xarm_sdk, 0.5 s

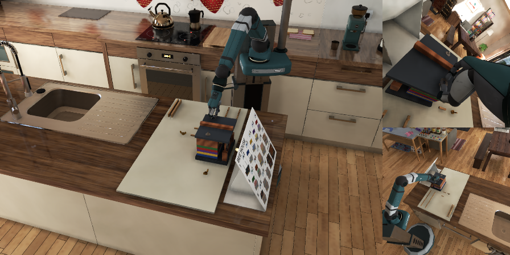R 616 -341 180, 1 -1 -100, 84 -54 1, 9, tips 18 30 107, 18 62 108, 7 44 65. Base. Camera 2126 -507 1227, -81 2 -59, 4 100 -2
arm.set_servo_cartesian([615.9, -340.7, 180.5, 179.3, 0.2, 57.5])
arm.set_gripper_position(76)
arm.move_thumb(17.9, 29.6, 107.1)
arm.move_index(18.0, 62.0, 108.0)
arm.move_middle(6.6, 44.4, 64.5)
base.move(0.0, 0.0, 0.0)

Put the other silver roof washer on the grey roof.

arm.set_servo_cartesian([615.9, -341.7, 167.3, 180.8, 0.7, 58.3])
arm.set_gripper_position(0)
arm.move_thumb(17.6, 31.7, 104.9)
arm.move_index(18.8, 57.3, 105.8)
arm.move_middle(6.6, 44.4, 64.4)
